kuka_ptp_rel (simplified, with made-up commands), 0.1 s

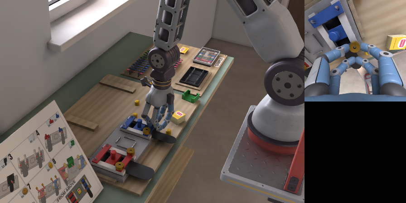R joints 6 39 136 1 6 105, 629 -37 67, 0 0 -100, -38 -93 0, 20, tips 18 -19 145, 18 18 146, -18 6 145, -18 -6 145. Torso joints 462. Camera 246 1003 899, 30 -77 -56, -91 -40 6

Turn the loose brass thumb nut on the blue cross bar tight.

PTP_REL {A1 0.00, A2 -0.10, A3 0.02, A4 -0.02, A5 0.08, A6 0.02}
GRIP(20.5)
